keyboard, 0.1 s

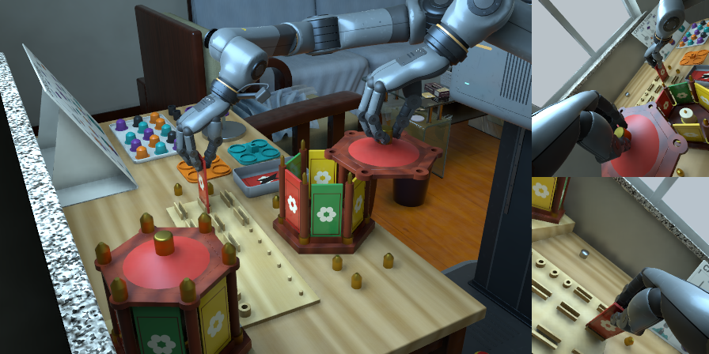R -146 505 996, -6 100 -3, -89 -7 -45, 2, tips 17 34 124, 24 53 125, 6 53 125, -13 52 121. L 176 349 786, -7 100 -2, 100 7 5, 13, tips 16 -32 123, 25 -61 124, 6 -62 124, -13 -56 121. Base. Camera 627, -1 48 88, 100 3 0

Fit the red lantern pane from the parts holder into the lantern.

R> r9 x2 thumb 1 9 -5 index -1 -5 -2 middle 0 -3 -1 L> x13
